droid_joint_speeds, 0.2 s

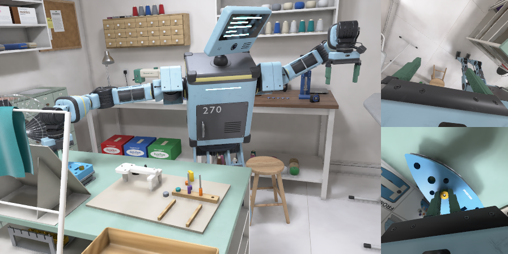R joints 58 87 -36 65 88 -89 121, 362 -730 962, 1 0 -100, -60 80 0, 18. L joints 39 113 9 107 120 -108 20, 315 485 1226, 0 0 -100, 0 -100 0, 110. Torso joints 451. Base. Camera 1521 -241 1460, -95 5 -31, 7 100 -5

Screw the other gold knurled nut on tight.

[0.60, 0.03, -0.67, -0.01, 0.08, 0.05, 2.17, 1.00, 0.00, 0.00, 0.00, 0.00, 0.00, 0.00, 0.00, 0.00, 0.001, 0.000, 0.000, 0.00]
